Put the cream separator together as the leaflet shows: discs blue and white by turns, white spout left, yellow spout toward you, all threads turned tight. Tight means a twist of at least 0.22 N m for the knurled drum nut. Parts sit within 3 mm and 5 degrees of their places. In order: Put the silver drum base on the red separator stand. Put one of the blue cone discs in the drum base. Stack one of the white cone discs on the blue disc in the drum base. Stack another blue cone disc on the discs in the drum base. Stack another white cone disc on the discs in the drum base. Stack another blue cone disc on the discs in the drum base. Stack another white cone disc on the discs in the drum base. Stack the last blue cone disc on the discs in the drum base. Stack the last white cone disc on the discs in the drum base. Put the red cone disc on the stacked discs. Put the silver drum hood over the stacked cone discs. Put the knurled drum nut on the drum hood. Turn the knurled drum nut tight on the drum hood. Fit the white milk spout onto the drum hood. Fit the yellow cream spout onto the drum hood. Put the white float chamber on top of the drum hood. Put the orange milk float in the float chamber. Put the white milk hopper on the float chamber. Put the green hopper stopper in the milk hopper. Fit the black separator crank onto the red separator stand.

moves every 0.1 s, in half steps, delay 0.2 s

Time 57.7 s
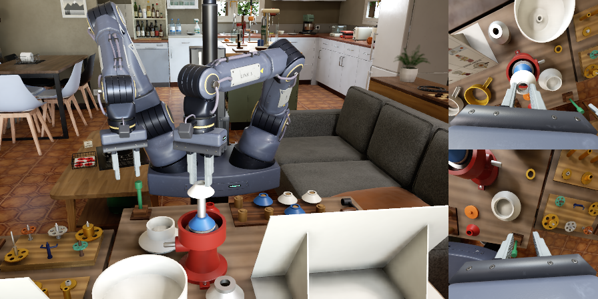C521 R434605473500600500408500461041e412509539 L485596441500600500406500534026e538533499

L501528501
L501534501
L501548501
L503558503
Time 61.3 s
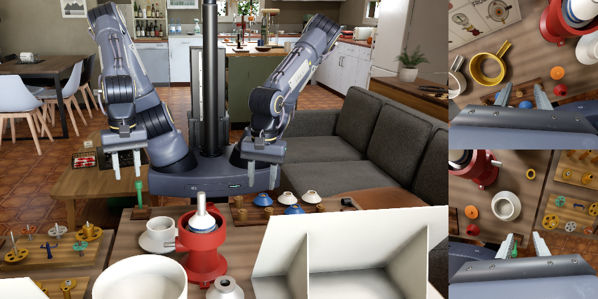C521 R435605473500600500408500461041e412509539 L528615477500600500405500531045e570516530

L569544561500498500500
L572544561
L572544561
L563544556
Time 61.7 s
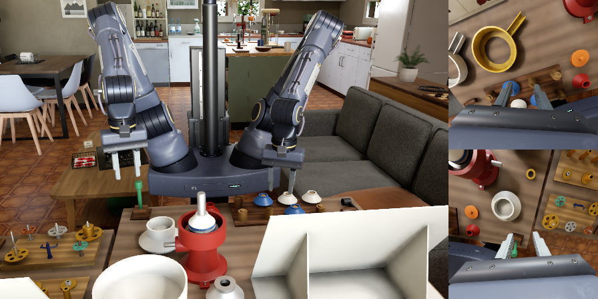C521 R435605473500600500408500461041e412509539 L542624488500600500405500530045e573515538

L543546539
L524544522501498499500
L509528508
L503508503
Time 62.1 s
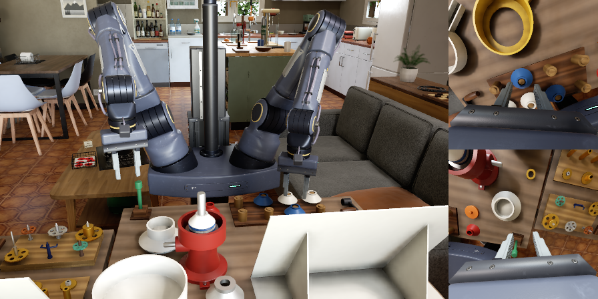C521 R435605473500600500408500461041e412509538 L554635498500600500405500530045e576515541

L500500503
hold
hold
L500510500
L500522500
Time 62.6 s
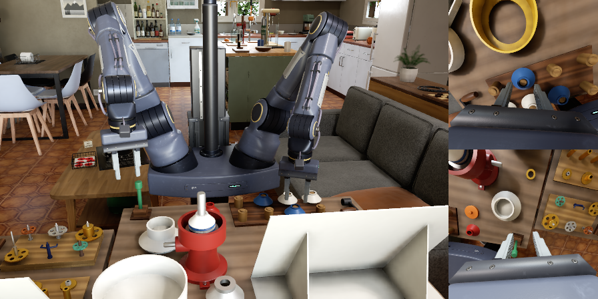C521 R435605473500600500408500461041e412509539 L554637499500600500404500530045e576516540

L499526501
L499522504e509512478
L499512501
hold
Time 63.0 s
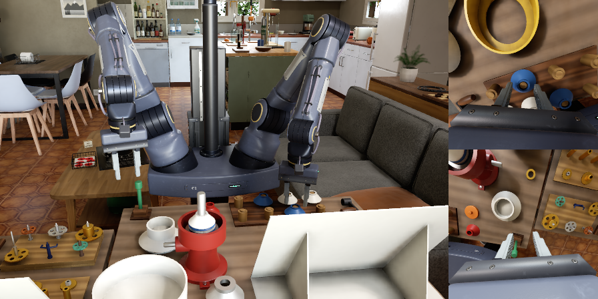C521 R435605473500600500408500461041e412509538 L554641499500600501404500530045e578518535

hold
L500498503499500501479
hold
hold
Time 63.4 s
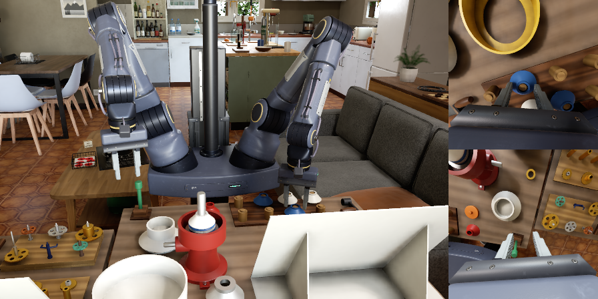C521 R435605473500600500408500461041e412509538 L554642499500600500405500530045e578518535

hold
hold
hold
hold
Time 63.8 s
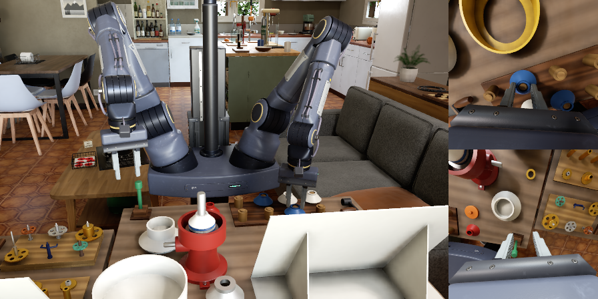C521 R435605473500600500408500461041e412509538 L554642499499600500404500530027e578518535

hold
L500480500
L499456499
L491430495
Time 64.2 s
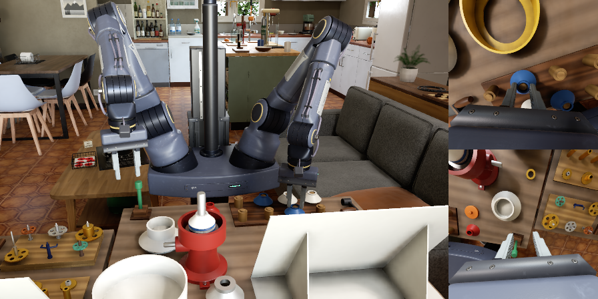C521 R435605473500600500408500461041e412509538 L554642499499600500405499530026e578518535

L481414488
L463418472
L444428454
L431442445
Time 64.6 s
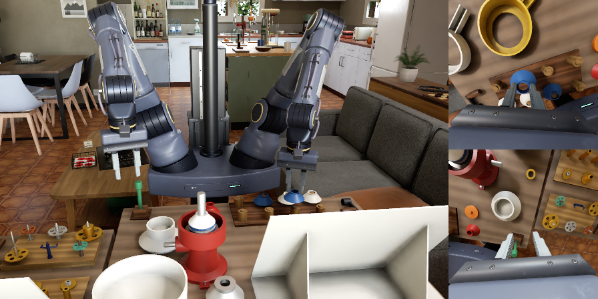C521 R435605474500600500408500461041e412509538 L550624495500600499404500530026e574513548

L427450441
L425454439
L425454439
L426452442
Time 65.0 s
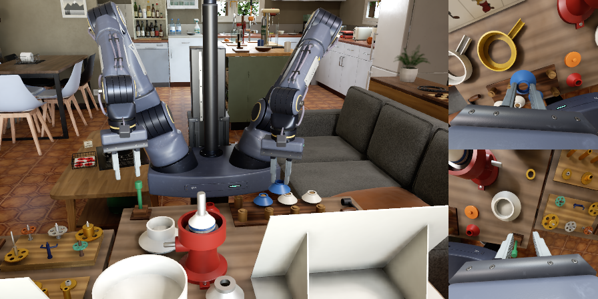C521 R435605473500600500408500461041e412509538 L534612482500600500404500530026e572514538

L428452442
L425452439
L427454441
L425452439
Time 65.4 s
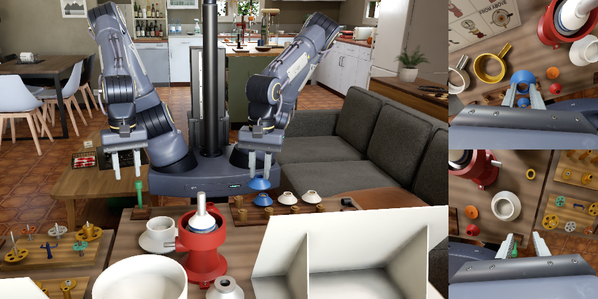C521 R435605473500600500408500461041e412509539 L518602468500600500404499530026e565517525

L427454441
L427454441e445530441
L425454439e438534440
L427460441
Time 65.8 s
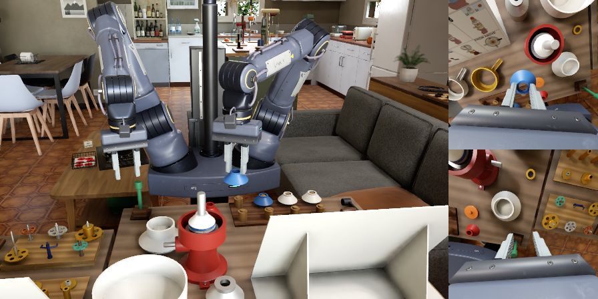C521 R435605473500600500408500461041e412509539 L504593456500600500404500530026e557520516

L428472442
L449508458
L469538474
L490534488
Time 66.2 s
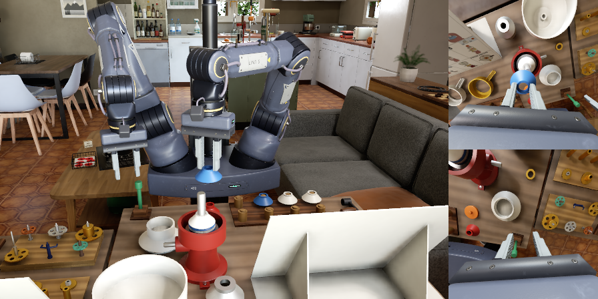C521 R434605473500600500408500461041e412509539 L487587442500600501404500530026e539530501

L499518499
L503506503
hold
hold
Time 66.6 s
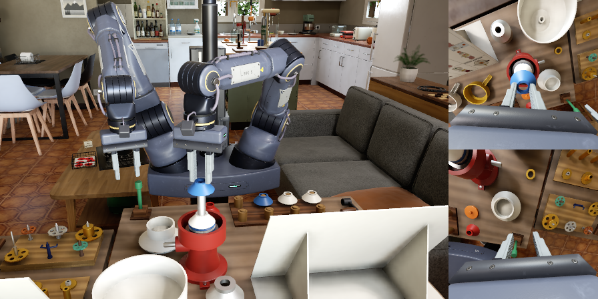C521 R435605473500600500408500461041e412509539 L486593441500600500404500530026e538532500

hold
L500512503
L502528504
L502532504
L501526501
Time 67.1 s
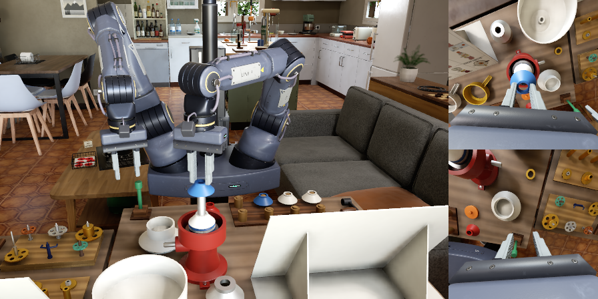C521 R434605473500600500408500461041e412509539 L485595441499600500404500530026e538533499

L501526501
L503530503
L503544503
L501554501
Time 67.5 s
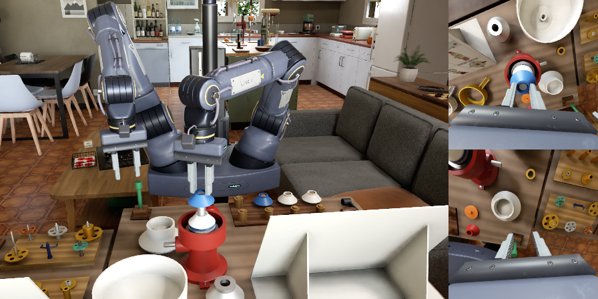C521 R435605473500600500408500461041e412509539 L485601441499600500404500530026e539534498

L500544503
L500526503
L502512504
hold
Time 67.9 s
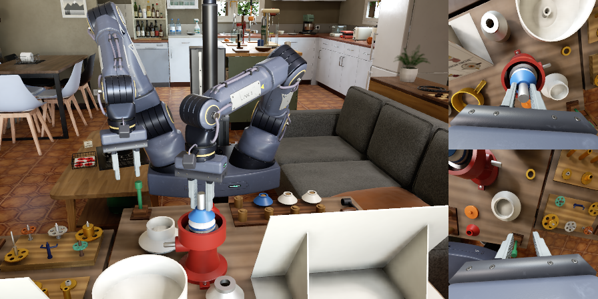C521 R435605473500600500408500461041e412509539 L485611441500600500405500530027e539536496

L501498501
hold
L501498501500500500515
hold
hold
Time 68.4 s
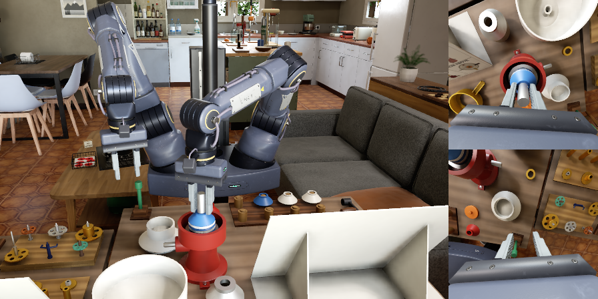C521 R435605473500600500408500461041e412509539 L485612441499600500404500530027e539536496

hold
hold
hold
L500480503
L501458501
